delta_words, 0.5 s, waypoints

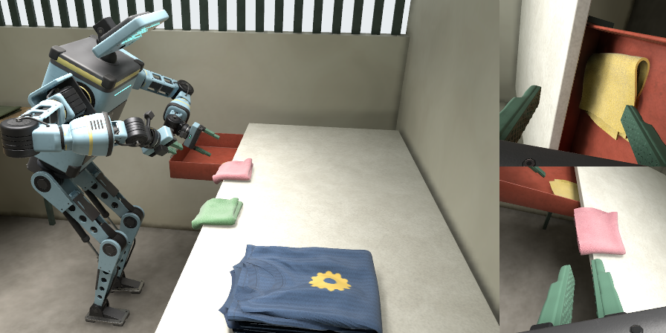R -253 561 1387, 47 54 70, 81 -58 -9, 20. L -166 722 1824, 89 44 -14, -44 90 6, 86. Base. Camera 1540, 0 41 91, 100 0 0

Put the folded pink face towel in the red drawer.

R left 1 away 1 tipaway 0 L left 9 up 38 near 82 tipnear 1 tipright 8 B500500500
